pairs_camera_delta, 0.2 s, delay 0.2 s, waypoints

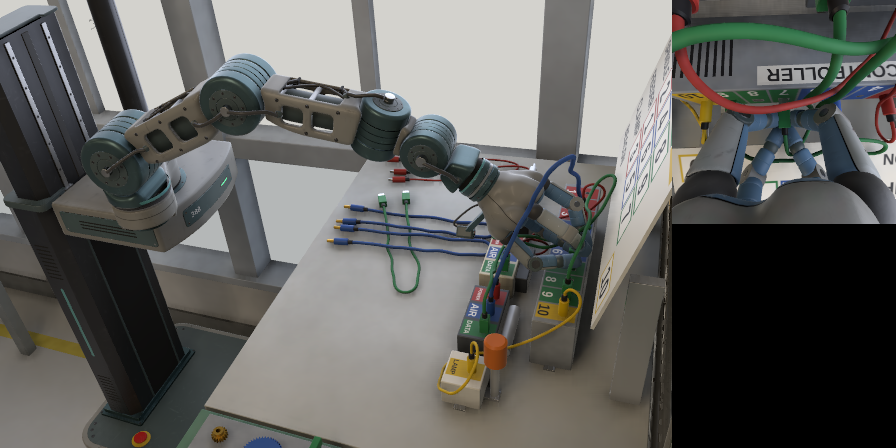R 348 34 985, 83 55 5, 55 -83 -2, 7, tips 0 -18 156, 19 0 157, 0 8 154, -8 0 155. Base. Camera 1634, -12 -80 -59

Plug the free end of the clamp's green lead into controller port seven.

position x=+2 y=+5 z=+3 grip=-7 thumb thumb_x=+0 thumb_y=+25 thumb_z=-15 index index_x=-39 index_y=+0 index_z=-29 middle middle_x=+0 middle_y=-32 middle_z=-27 ring ring_x=+32 ring_y=+0 ring_z=-26 | base forward=+0 left=+0 turn_left=+0.0
